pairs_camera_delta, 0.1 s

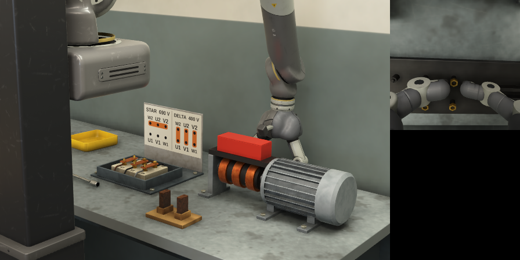R 213 114 1690, -4 96 28, -77 -21 61, 12, tips 0 -19 157, 30 125 157, 0 17 161, -30 124 157. Base. Camera 573, 1 -97 -26

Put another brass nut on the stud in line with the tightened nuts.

position x=+1 y=+4 z=+0 grip=+1 thumb thumb_x=+0 thumb_y=+0 thumb_z=+0 index index_x=+0 index_y=+0 index_z=+0 middle middle_x=+0 middle_y=+0 middle_z=+0 ring ring_x=+0 ring_y=+0 ring_z=+1 | base forward=+0 left=+0 turn_left=+0.0
